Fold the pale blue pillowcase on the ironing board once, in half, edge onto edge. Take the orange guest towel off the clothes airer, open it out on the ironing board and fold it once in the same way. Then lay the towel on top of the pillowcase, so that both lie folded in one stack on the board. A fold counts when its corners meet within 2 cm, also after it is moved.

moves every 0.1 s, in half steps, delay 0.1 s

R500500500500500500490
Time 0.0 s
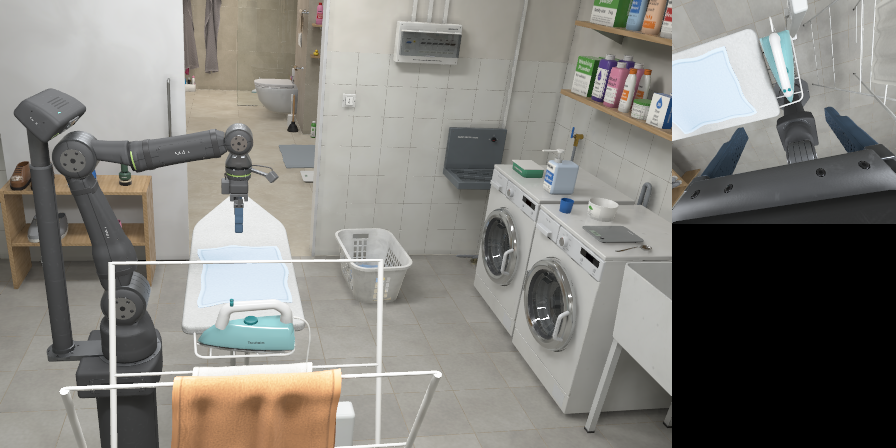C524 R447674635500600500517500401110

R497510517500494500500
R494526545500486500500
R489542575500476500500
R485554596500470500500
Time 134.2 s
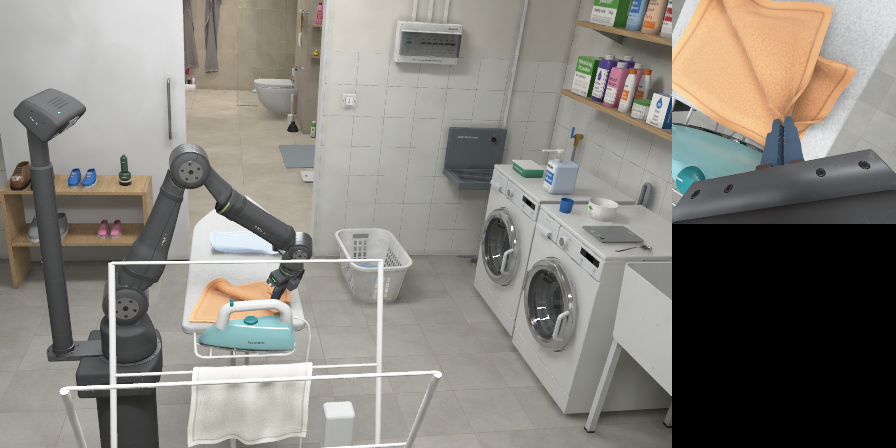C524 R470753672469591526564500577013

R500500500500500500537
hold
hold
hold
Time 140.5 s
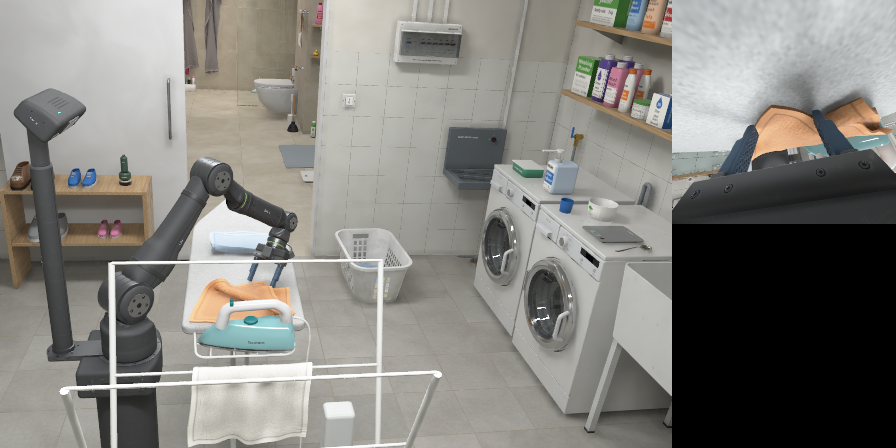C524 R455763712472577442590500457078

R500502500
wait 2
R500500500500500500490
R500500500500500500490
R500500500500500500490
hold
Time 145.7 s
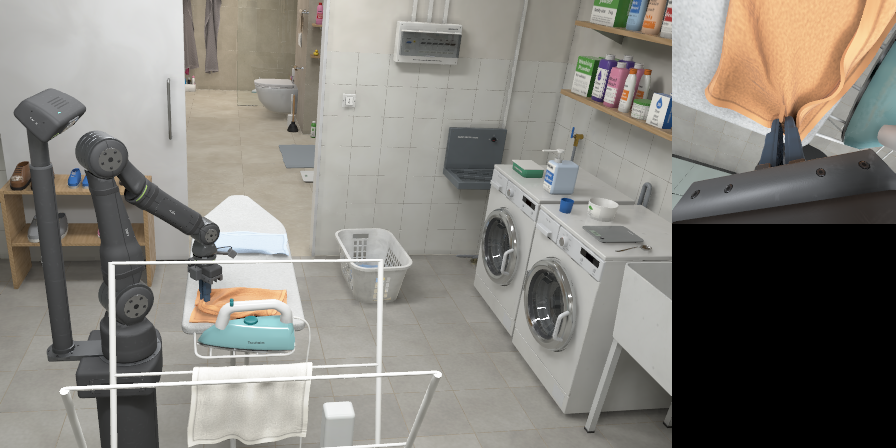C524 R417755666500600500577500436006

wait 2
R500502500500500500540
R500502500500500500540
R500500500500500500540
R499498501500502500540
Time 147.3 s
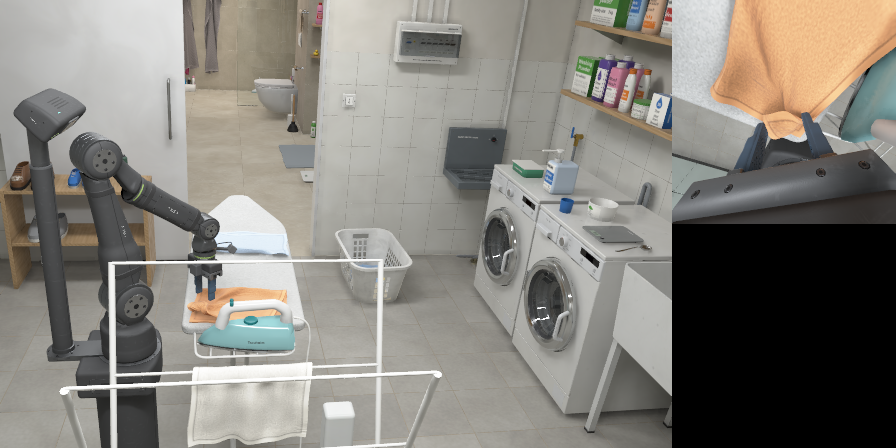C524 R417747667500600500577500436050

R509422575500478500500
R514440601500470500500
R516448613500466500500
R516450613501466501500
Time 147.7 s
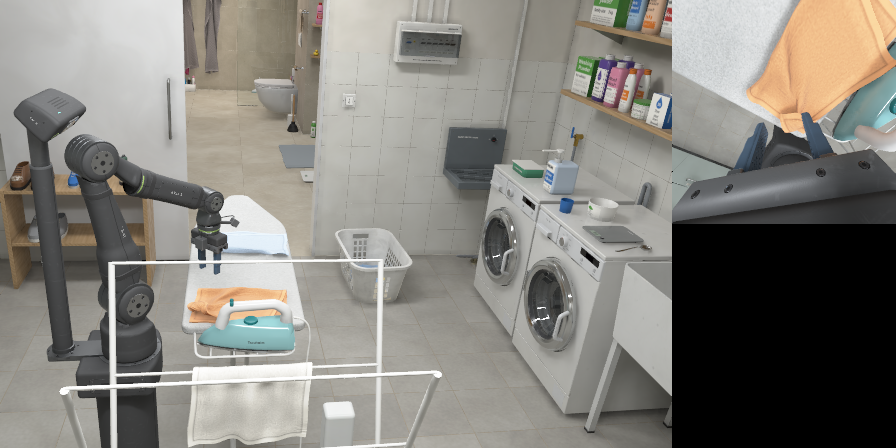C524 R419732683500600500587500450050

R516448616501466501500
R516450613501466501500
R514452609500466500500
R513454602500468500500
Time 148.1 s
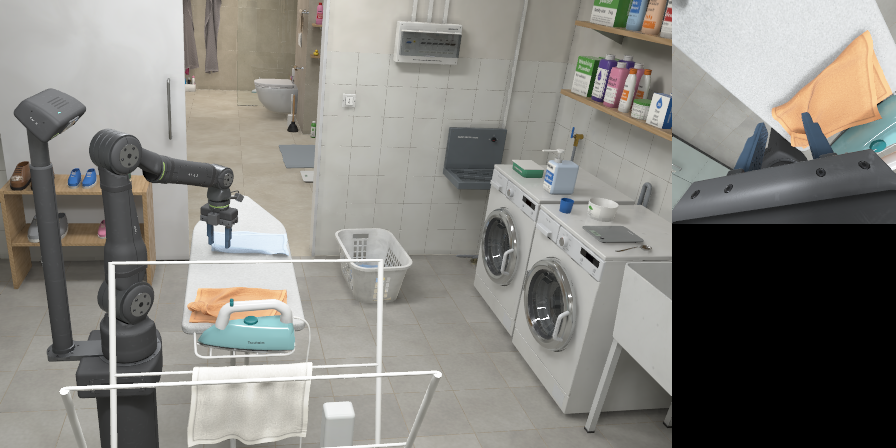C524 R423721707500600500596500473050

R512460589500474500500
R510470571501480501500
R507482541503488500500
hold
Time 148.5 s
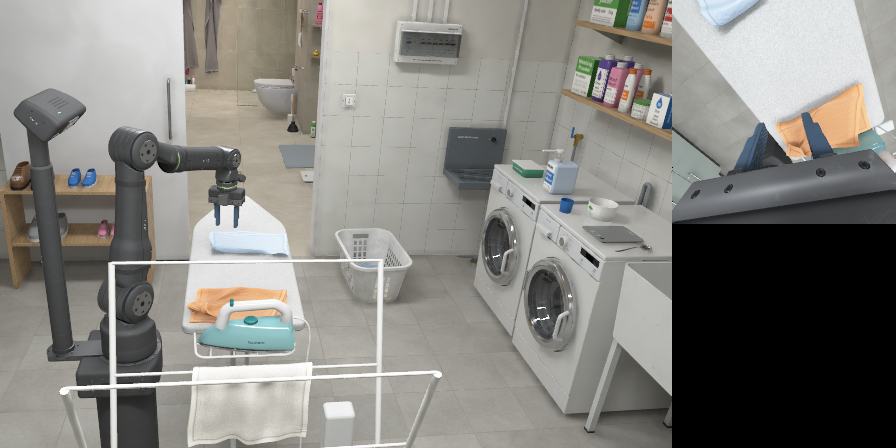C524 R425714723499600500599501490050

hold
hold
R512516478497498500460
R525534451493494499460
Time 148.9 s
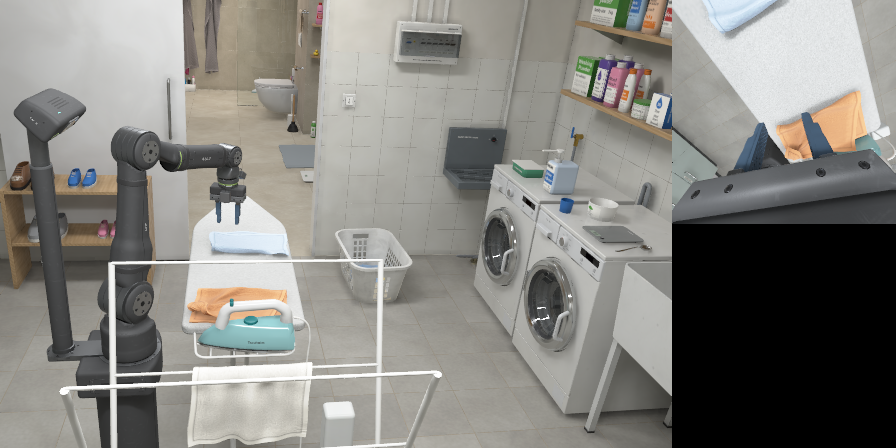C524 R425714724500600500600500491050

R539548425490492498460
R545558411489490500500
R552564402486490500500
R552566399484490498471
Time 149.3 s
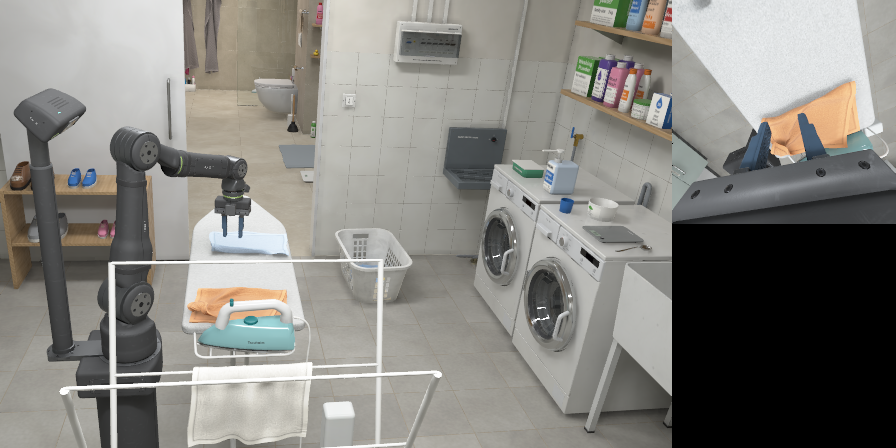C524 R433724708500600494600500497018

R554566397486490497500
R554568395486488497500
R555568396484488498500
R553568400484488498500
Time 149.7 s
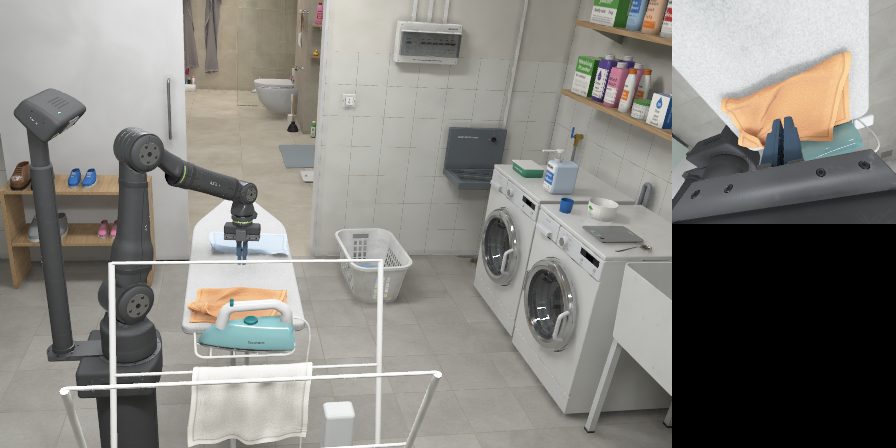C524 R444738687502599484600499505000

R551568403487490498500
R545566414489490497500
R532562441492494497500
R516554473496496499500
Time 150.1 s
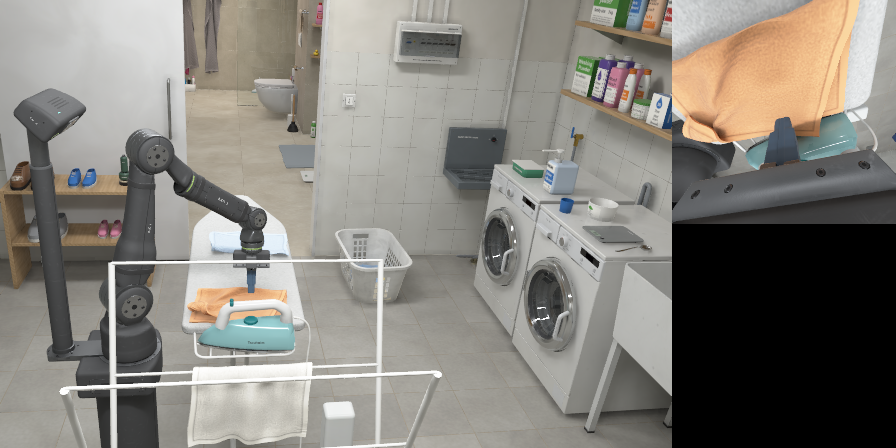C524 R454752668504597476599499512000

R506548492
R503542497499500499500
R500526500
hold
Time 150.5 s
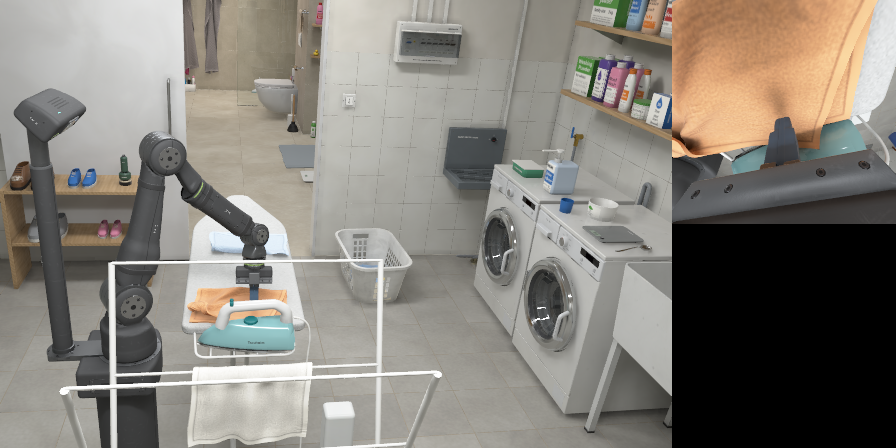C524 R455761666504597475599499513000

hold
hold
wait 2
R500502500
hold
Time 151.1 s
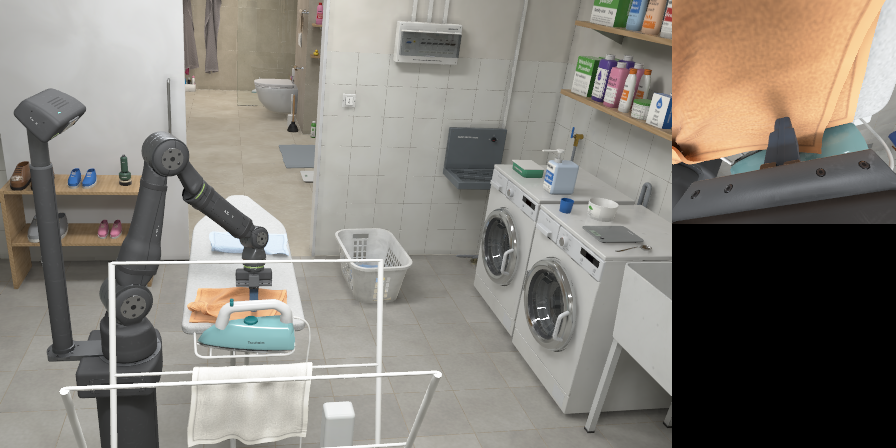C524 R455762666505597475599499513000

R500502500
R500502500
hold
R500502500
R500502500
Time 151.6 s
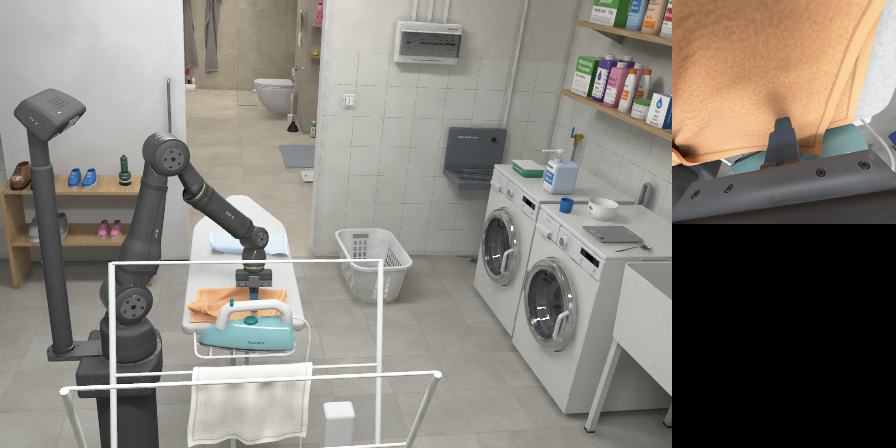C524 R455762666505597475599499513000

hold
R500502500
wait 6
R500502500
hold
hold
